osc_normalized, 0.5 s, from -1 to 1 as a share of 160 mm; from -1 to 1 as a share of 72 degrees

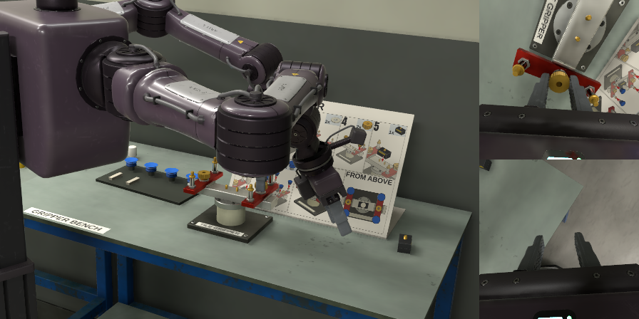R 389 -405 183, 37 -21 -91, -49 -87 0, 44. L 493 -76 123, 0 0 -100, 73 68 0, 28. Base. Camera -486 -1145 714, 61 71 -35, 77 -64 3

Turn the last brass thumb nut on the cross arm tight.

[0.000, 0.000, 0.000, 0.000, 0.000, 0.000, 0.20, -0.003, 0.001, -0.004, 0.000, 0.001, -0.396, 1.00, 0.000, 0.000, 0.000]
